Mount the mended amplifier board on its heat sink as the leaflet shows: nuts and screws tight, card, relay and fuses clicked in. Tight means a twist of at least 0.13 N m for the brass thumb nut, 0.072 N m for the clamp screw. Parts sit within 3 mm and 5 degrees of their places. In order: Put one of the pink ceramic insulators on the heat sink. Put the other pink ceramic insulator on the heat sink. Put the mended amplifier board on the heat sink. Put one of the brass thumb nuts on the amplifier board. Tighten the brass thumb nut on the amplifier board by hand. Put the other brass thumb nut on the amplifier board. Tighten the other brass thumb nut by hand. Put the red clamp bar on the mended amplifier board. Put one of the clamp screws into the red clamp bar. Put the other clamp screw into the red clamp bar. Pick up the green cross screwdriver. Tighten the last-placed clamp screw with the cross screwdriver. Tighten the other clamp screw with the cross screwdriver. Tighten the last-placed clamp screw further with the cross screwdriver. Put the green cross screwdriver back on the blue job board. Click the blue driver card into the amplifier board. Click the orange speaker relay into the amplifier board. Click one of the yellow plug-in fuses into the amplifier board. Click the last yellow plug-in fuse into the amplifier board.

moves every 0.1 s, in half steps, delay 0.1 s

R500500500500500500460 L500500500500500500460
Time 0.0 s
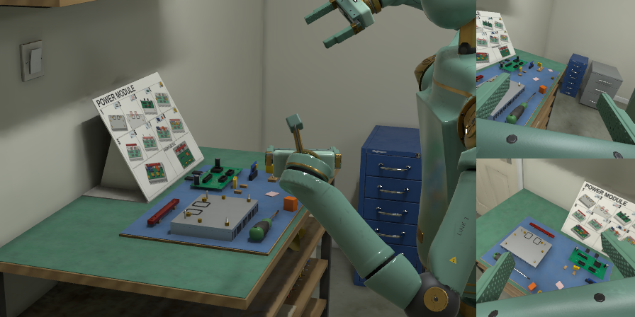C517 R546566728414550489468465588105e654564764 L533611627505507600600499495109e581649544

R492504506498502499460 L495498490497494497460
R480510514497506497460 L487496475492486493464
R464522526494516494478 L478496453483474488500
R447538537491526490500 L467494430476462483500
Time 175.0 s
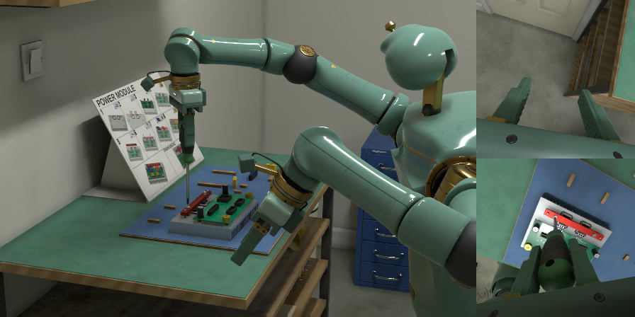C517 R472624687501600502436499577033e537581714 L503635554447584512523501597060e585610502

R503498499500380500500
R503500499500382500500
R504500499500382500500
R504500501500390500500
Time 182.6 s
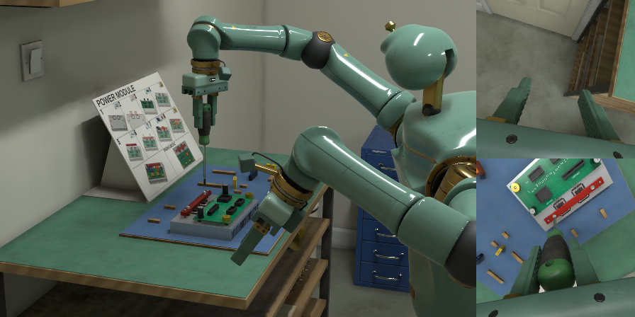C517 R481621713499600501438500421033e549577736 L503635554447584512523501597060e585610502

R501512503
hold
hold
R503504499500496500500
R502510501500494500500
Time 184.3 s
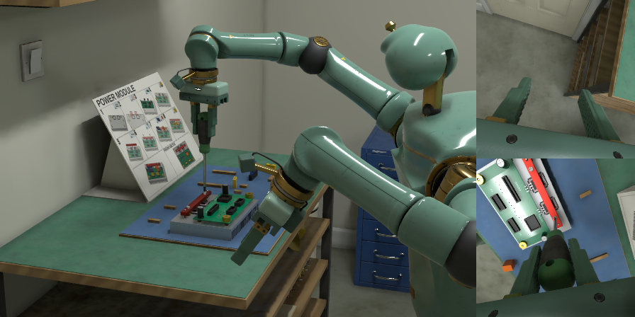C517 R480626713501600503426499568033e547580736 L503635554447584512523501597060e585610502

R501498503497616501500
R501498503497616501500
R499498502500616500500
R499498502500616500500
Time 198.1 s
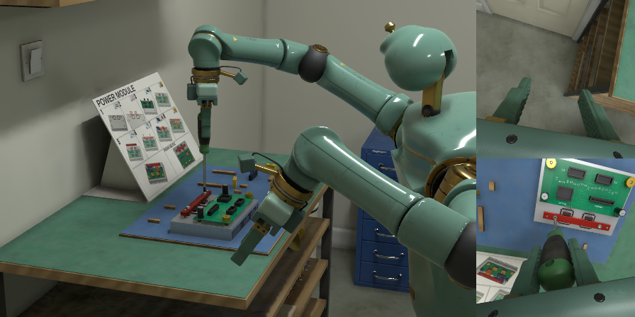C517 R481626714498600499513499401033e548586742 L503635554447584512523501597060e585611502

R502482501502478501500
R500482500503440499500
R500490500500402500500
R498496499500384500500
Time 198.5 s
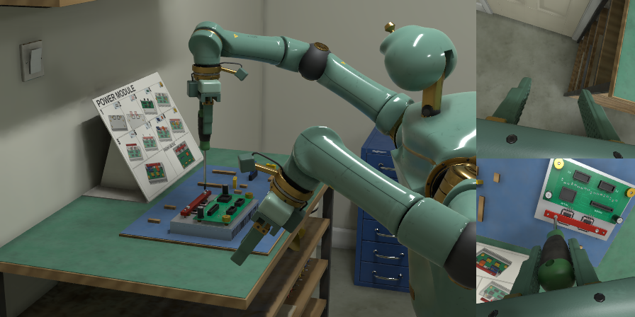C517 R481623714499600499543500410033e548583740 L503635554447584512523501597060e585611502

R498498499500382500500
R498498499501382503500
R498500499501380503500
R498500499502380501500
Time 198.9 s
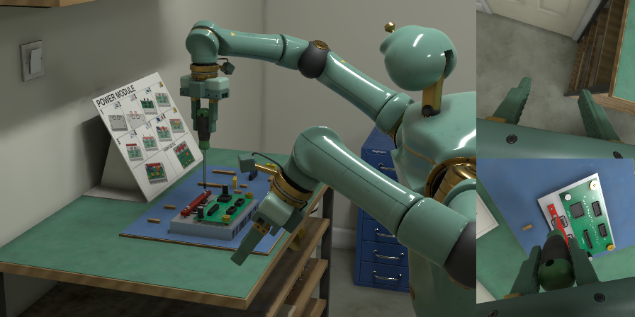C517 R480623714500600498599499486033e547582739 L503635554447584512523501597060e585611502

R499498497500380500500
R499498496500380500500
R499498497500382500500
R499498497500380500500
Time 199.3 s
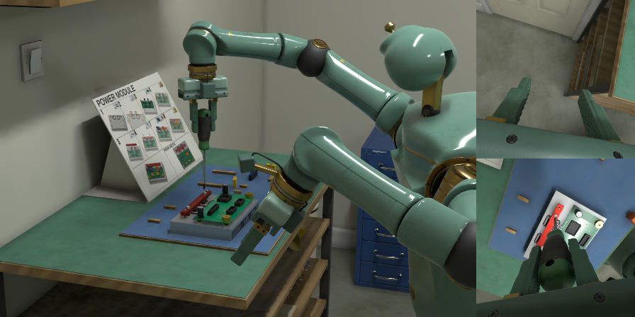C517 R480623714503600499574498567033e546581736 L503635554447584512523501597060e585611502

R501500498500380500500
R501500498499380502500
R503498499499380502500
R503498497500380500500
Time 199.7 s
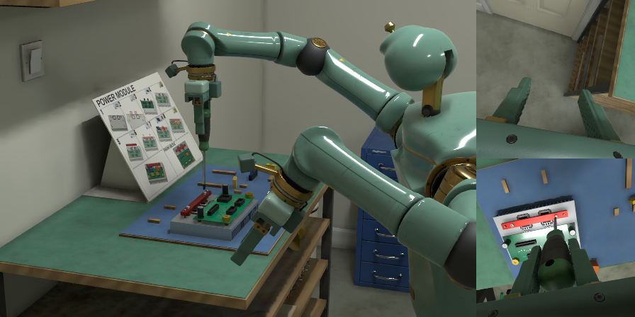C517 R480624713503600501507499600033e546580735 L503635554447584512523501597060e585611502

R503498497500380500500
R503500499500382500500
R504500499500382500500
R504500499500382500500
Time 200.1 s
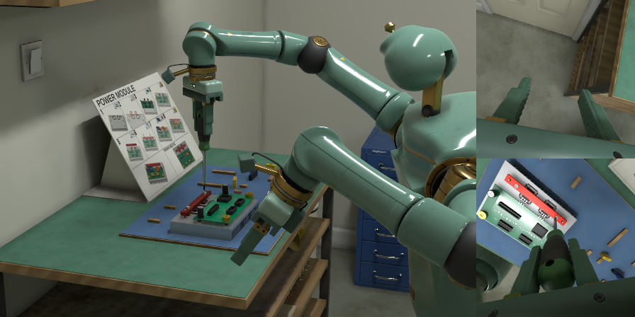C517 R480624713502600503427499569033e547579735 L503635554447584512523501597060e585611502

R504498499499380502500
R504498501499380502500
R506500502500390500500
R504506501500432500500
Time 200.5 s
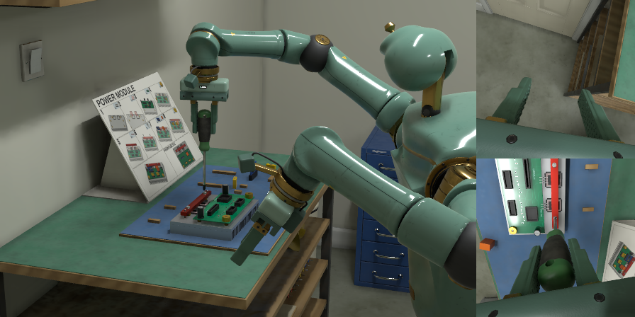C517 R481624713499600502402500479033e549578737 L503635554447584512523501597060e585611502

R502512501
hold
R500506500
hold
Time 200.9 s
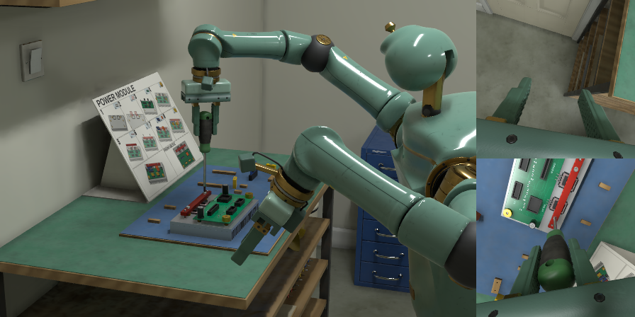C517 R481625713498600502405499469033e549579738 L503635554447584512523501597060e585611502

hold
R500506500500506500500
R500506500500520500500
R500504500501558498500
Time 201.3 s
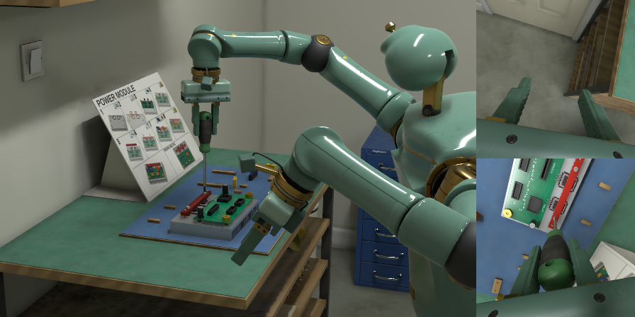C517 R481625713499600502404499472033e549579737 L503635554447584512523501597060e585611502

R498504499499596497500
R498504499498616499500
R498504499500620500500
R500504500499622497500
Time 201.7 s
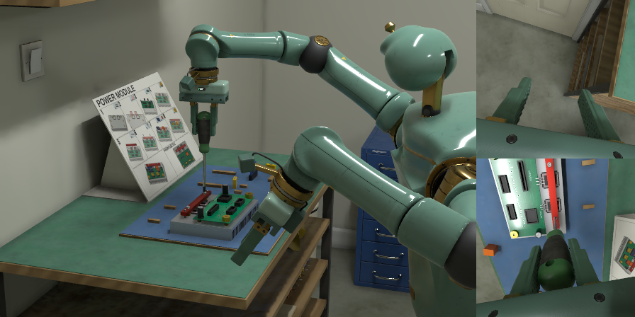C517 R480625713500600503413499549033e547579736 L503635554447584512523501597060e585611502

R499504502499624497500
R499504502498622499500
R501504503500620500500
R501504503498620499500
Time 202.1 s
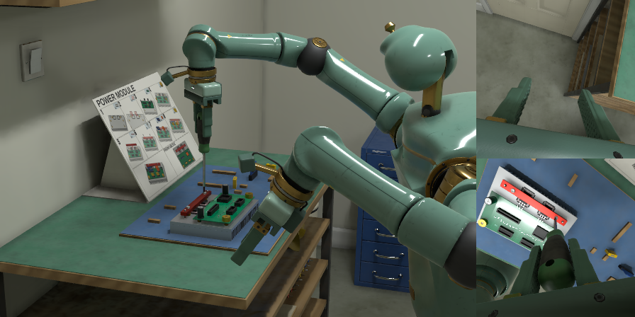C517 R480625713502600502472499596033e546581736 L503635554447584512523501597060e585611502

R501504503498622499500
R499502502498622499500
R501502503498622499500e504504508
R502502501497622501500
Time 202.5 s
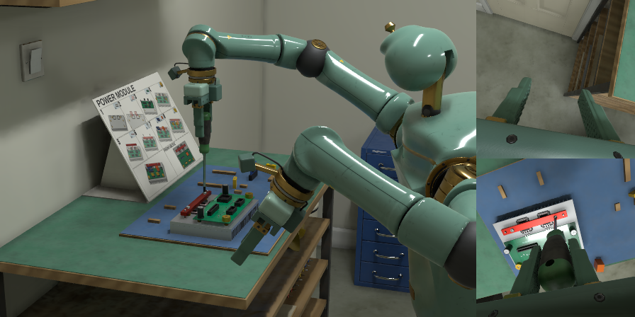C517 R480625714503600500556498583033e546582737 L503635554447584512523501597060e585611502

R502502501499620502500
R502502501498620499500
R501502503498620499500
R504502501497622501500
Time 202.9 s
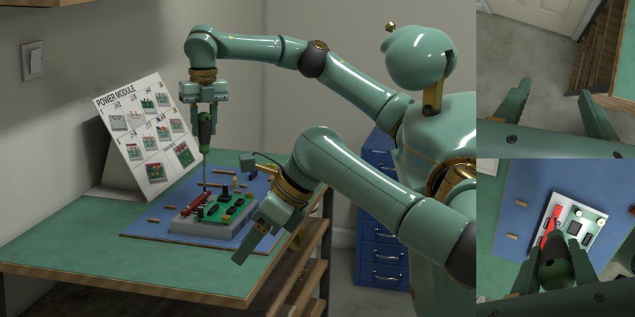C517 R480626714501600499600499498033e547583739 L503635554447584512523501597060e585611502

R504502501499620502500
R504502501498618499500
R504504501498620499500
R504502501498620499500
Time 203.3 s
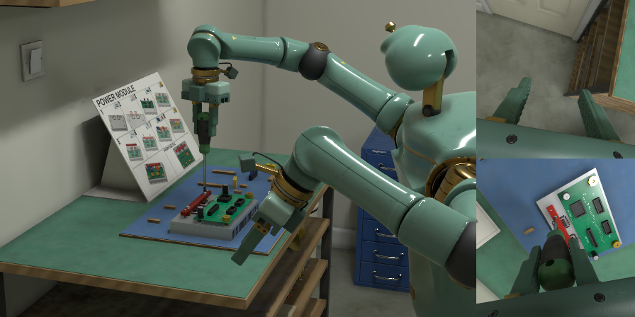C517 R481626714499600498570500428033e548585742 L503635554447584512523501597060e585611502

R504502501499610497500
R502502501501570498500
R502502501501526498500
hold
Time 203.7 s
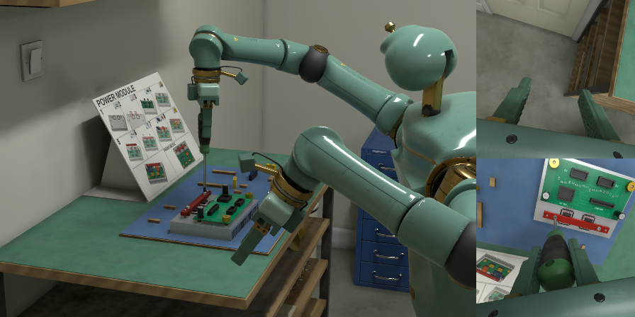C517 R481626714498600499513499401033e548586742 L503635554447584512523501597060e585611502

hold
R502490501501492498504
R502482501503478499500
R502482501502442501500
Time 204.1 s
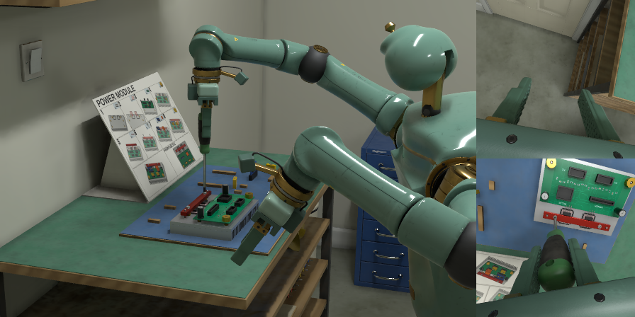C517 R481625714498600499517499401033e548585741 L503635554447584512523501597060e585611502

R500490500501408503500
R498498499500392500500
R498498499502390501500
R498498499502390501500
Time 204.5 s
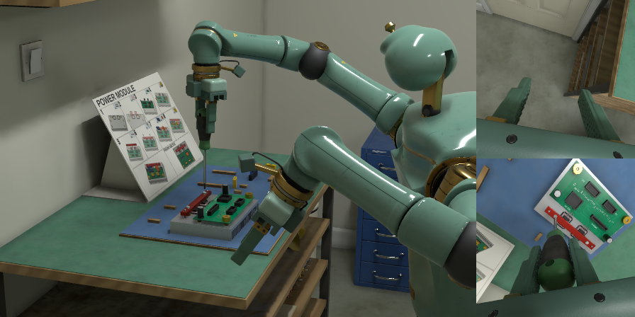C517 R481624714500600498574499433033e548583740 L503635554447584512523501597060e585611502

R498498499500390500500
R498500499500388500500
R499500497499390502500
R499500497501390503500
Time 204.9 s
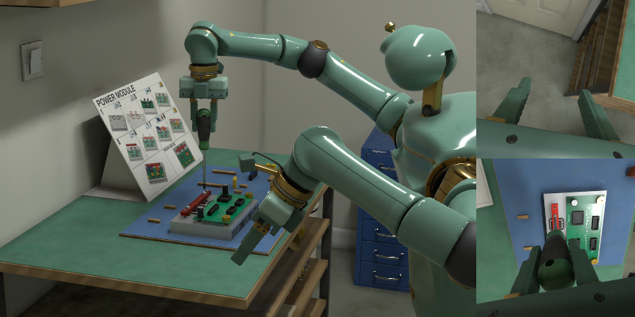C517 R480624714501600498598499518033e547582738 L503635554447584512523501597060e585611502

R499498497502390501500
R501498498500388500500
R501500498500388500500
R501500498500390500500
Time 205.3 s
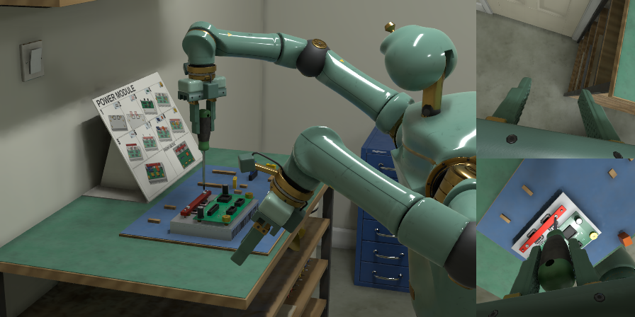C517 R480624714503600499562499578033e546581736 L503635554447584512523501597060e585611502

R501498498500390500500
R501498498500390500500
R503500499499396502500
R503508499500436500500
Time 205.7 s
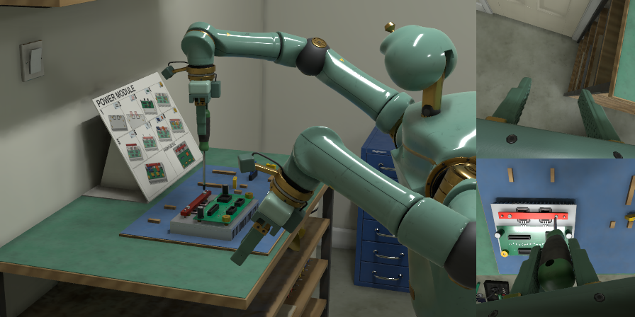C517 R480624713503600502478499598033e546580735 L503635554447584512523501597060e585611502

R503512499500480500500
R500508500500506500500
R500504500500518500500
R499504502500542500500
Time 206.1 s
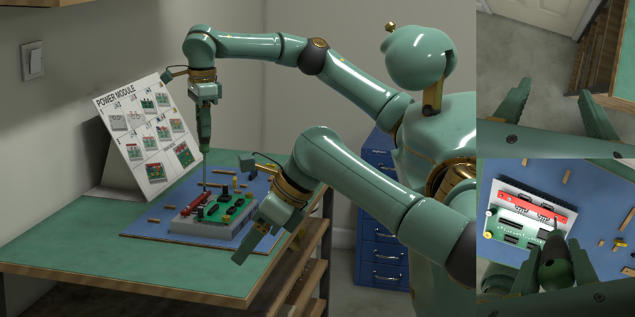C517 R480625713503600502472499596033e546580735 L503635554447584512523501597060e585611502

R499504502500568500500
R501504503498582499500
R501504503498584499500
R501504503498584499500
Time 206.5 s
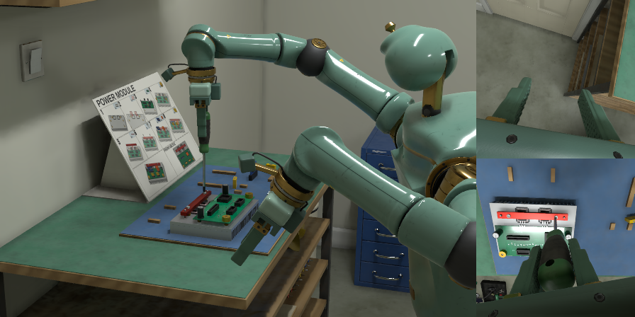C517 R480625713503600501527499596033e546581736 L503635554447584512523501597060e585611502

R502504501500584500500
R502504501500584500500
R502504501498584499500
R503504503498584499500
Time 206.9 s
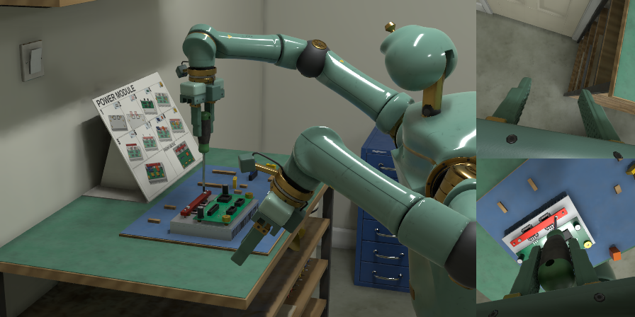C517 R480625714502600500577499564033e546582737 L503635554447584512523501597060e585611502

R503504503498578499500e504502508
R502504501498550499500
R502504501499520497500
hold
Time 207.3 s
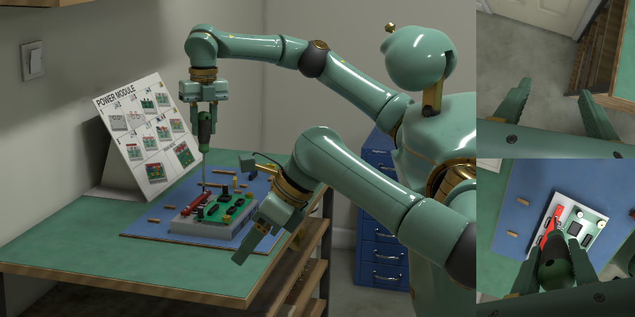C517 R480625714501600499595500532033e547582738 L503635554447584512523501597060e585611502

hold
R503504499498528499500
R503506499498556499500
R504506499498568499500
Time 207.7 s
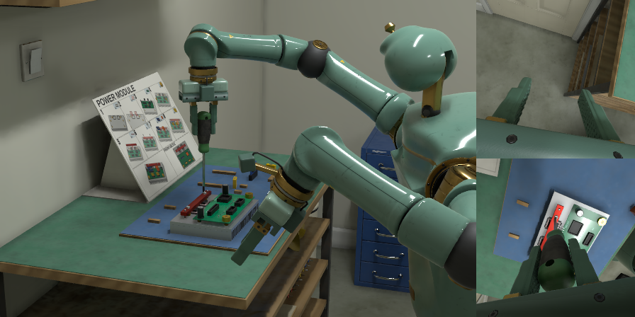C517 R480625714500600499598500519033e547583739 L503635554447584512523501597060e585611502

R504506501499568497500
R504506501499568497500
R504506501499564497500
R504506501498540499500
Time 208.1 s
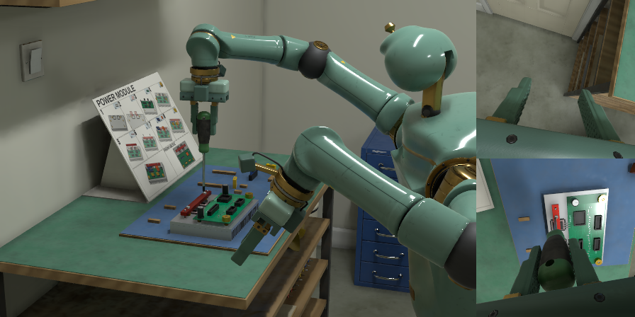C517 R480625714499600499594501466033e548583740 L503635554447584512523501597060e585611502

R502506501499516497500
R500506500499504497500
hold
R502506501499506497500
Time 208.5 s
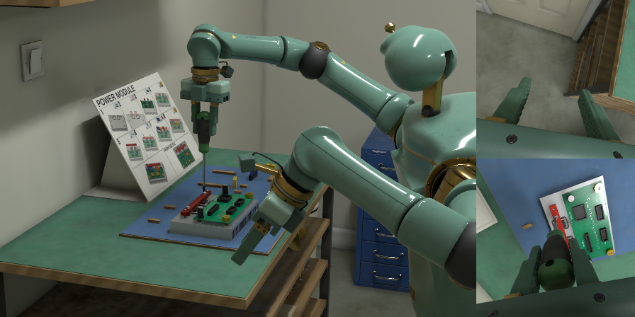C517 R480625714499600499592500460033e548583740 L503635554447584512523501597060e585611502

R503506499498528499500
R504506499498552499500
R504506501499566497500
R504506501497568497500
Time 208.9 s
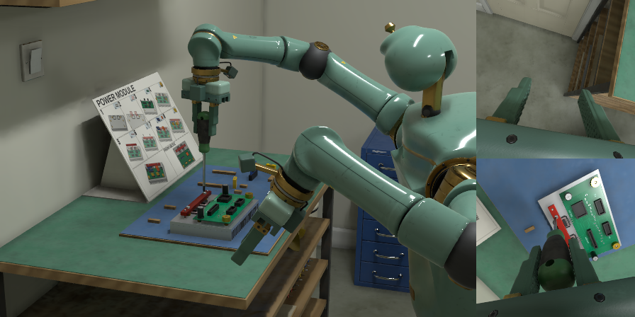C517 R481625714498600499575501434033e548584741 L503635554447584512523501597060e585611502

R504506499499568497500
R504506499499564497500
R502506501497542497500
hold
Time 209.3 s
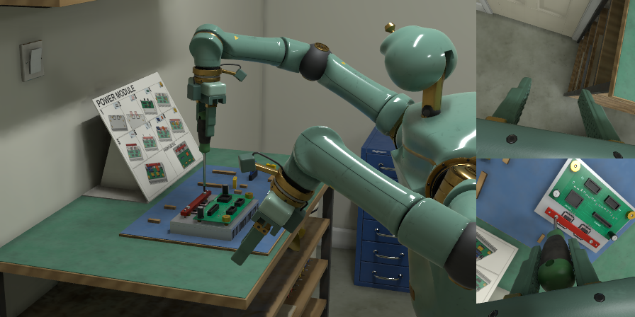C517 R481625714497600500544501410033e548585742 L503635554447584512523501597060e585611502

hold
hold
R503496499499494497500
R503488499498480499500
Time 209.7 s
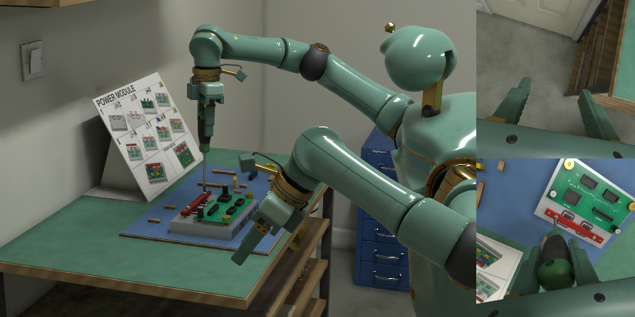C517 R481625714498600499542500409033e548585742 L503635554447584512523501597060e585611502

R500486500500446500500
R500490500502410501500
R498496499502392501500
R498498499502390501500
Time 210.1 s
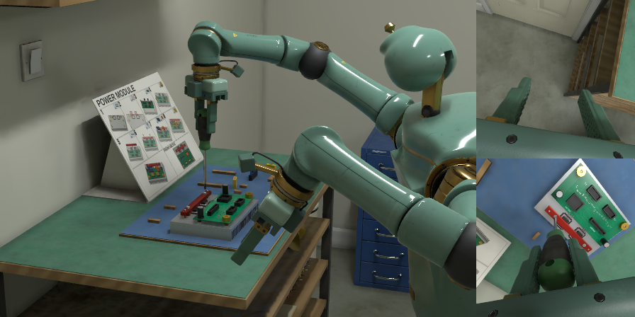C517 R481623714499600498579500439033e548583740 L503635554447584512523501597060e585611502

R498500499500390500500
R499498497500388500500
R499500497500388500500
R499498497501390503500
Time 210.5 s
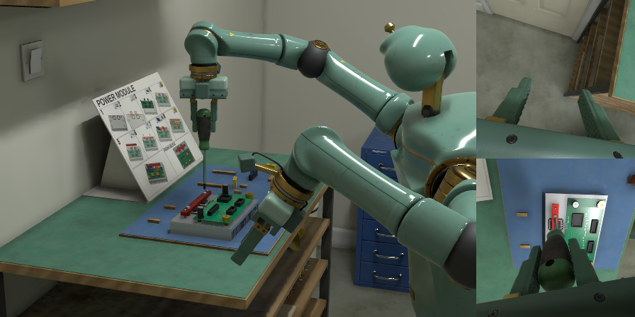C517 R480624714502600498599499516033e547582737 L503635554447584512523501597060e585611502

R498498499499390502500
R501500498500390500500
R501500498500390500500
R501500498502390501500
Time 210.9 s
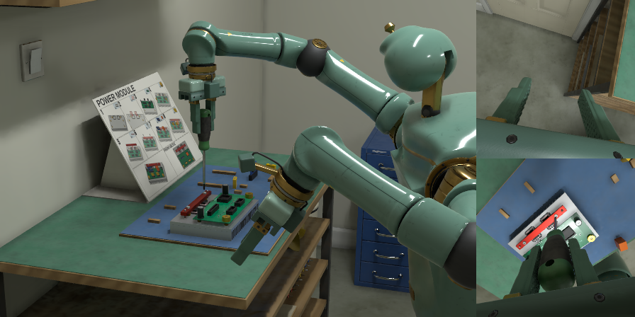C517 R480624714503600500547499588033e546581736 L503635554447584512523501597060e585611502

R501500498500390500500
R501500496500388500500
R501498496499390502500
R503500497499398502500
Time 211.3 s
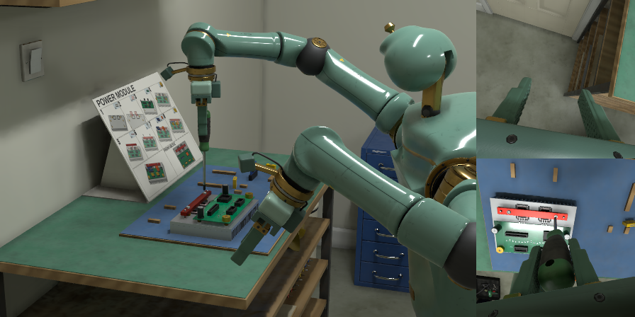C517 R480624713502600502468499595033e546580735 L503635554447584512523501597060e585611502

R503506499500436500500
R502512501500480500500
R502508501500504500500
R501504503500516500500
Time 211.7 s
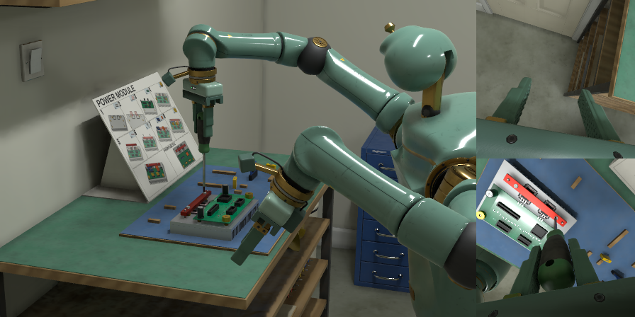C517 R480625713501600502444499583033e547580736 L503635554447584512523501597060e585611502

R499504502499540497500
R499504502499566497500
R501504503501578498500
R501504503500580500500
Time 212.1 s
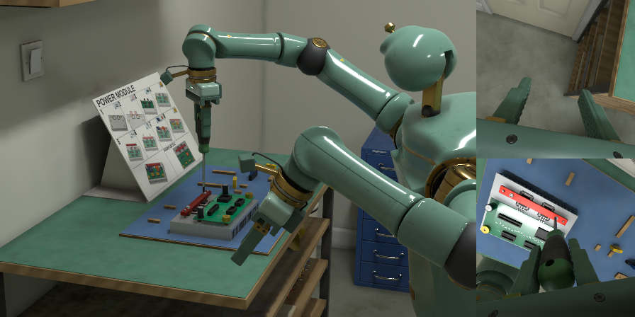C517 R480625713502600502481499598033e546580736 L503635554447584512523501597060e585611502

R503504503498580499500
R501504503499574497500
R502504501499546497500
R503504499501518498500
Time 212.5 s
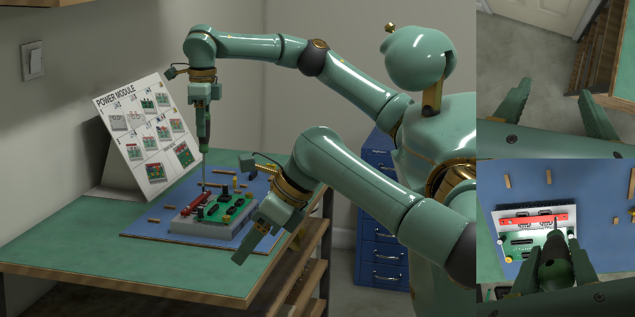C517 R479625714502600500526499596033e546581736 L503635554447584512523501597060e585611502

hold
R502504501499502497500
hold
hold
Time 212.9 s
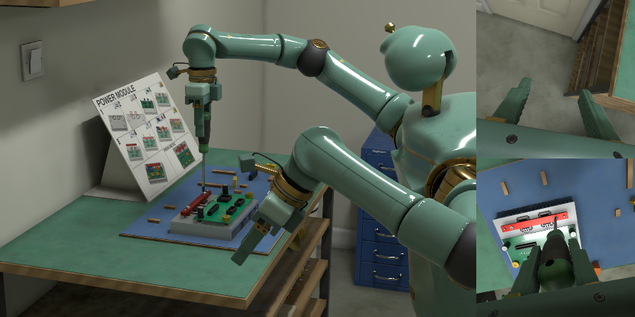C517 R479625714502600500530499596033e546581736 L503635554447584512523501597060e585611502

R503504499499528497500
R504504501499556497500
R504504501498568499500
R504504501498568499500
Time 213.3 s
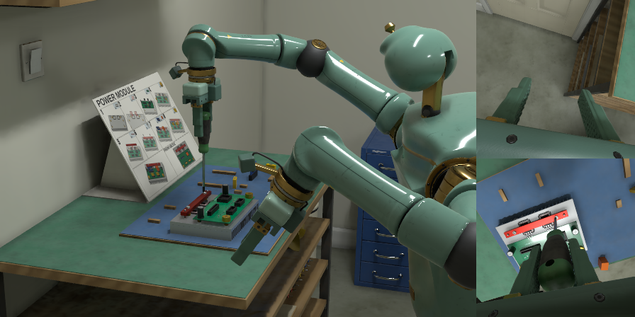C517 R480625714502600500553499585033e547582737 L503635554447584512523501597060e585611502

R502504501499568497500
R502504501499564497500e500498500
R502504501499542497500
hold
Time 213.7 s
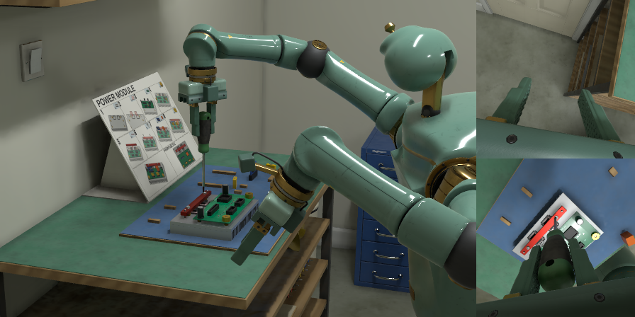C517 R480625714501600499585499553033e547582738 L503635554447584512523501597060e585611502

hold
hold
R502504501500528500500
R504504501498556499500
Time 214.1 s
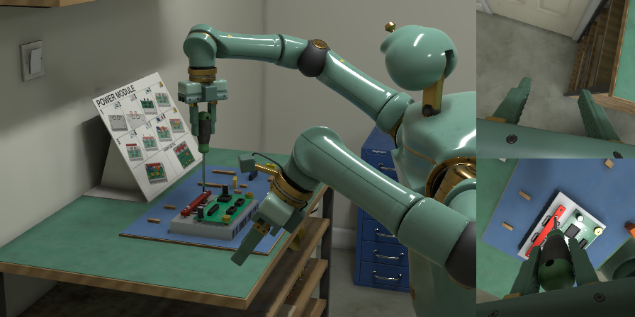C517 R480625714501600499587499549033e547582738 L503635554447584512523501597060e585611502

R504504501498568499500
R504504501499568497500
R504504501499568497500
R504504501499564497500
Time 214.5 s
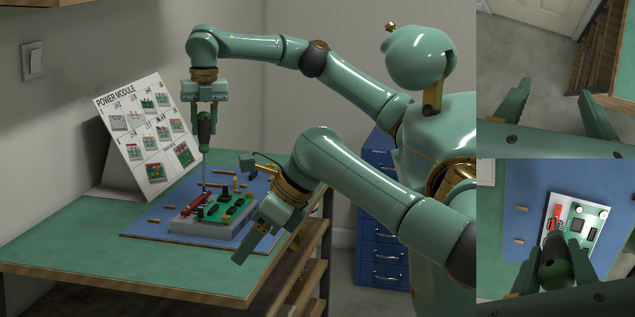C517 R480625714500600498600500504033e548583739 L503635554447584512523501597060e585611502

R504504501499542497500
R503504499
R503504499
hold
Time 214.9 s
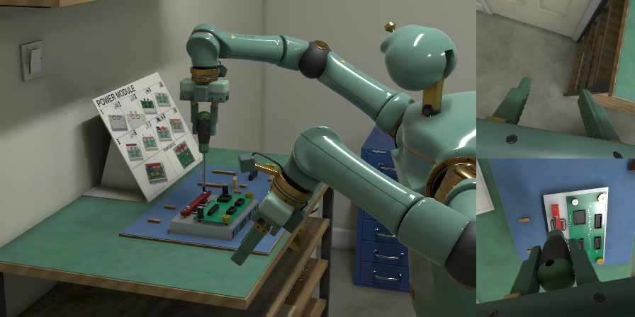C517 R480625714499600499598500480033e548583740 L503635554447584512523501597060e585611502

R502504501499506497500
R504504501499528497500
R504504499498552499500
R504504499498564499500
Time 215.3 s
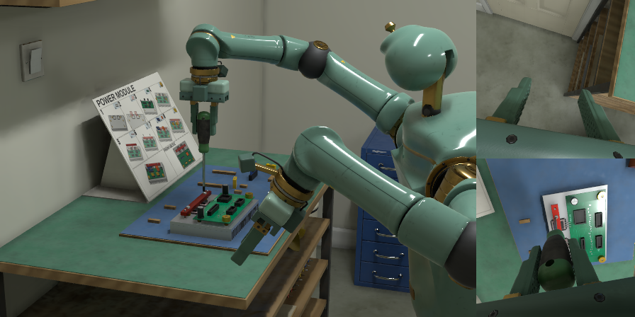C517 R480625714499600499594500467033e548583741 L503635554447584512523501597060e585611502

R504504499499568497500
R504504499499568497500
R504504499499564497500
R504504501497542497500
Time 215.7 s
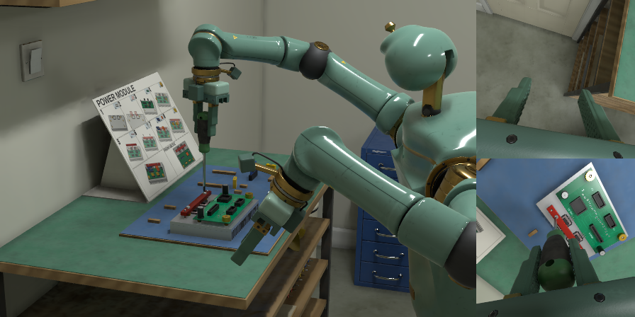C517 R481625714498600499569501427033e548584742 L503635554447584512523501597060e585611502

hold
hold
hold
R503494499499494497500
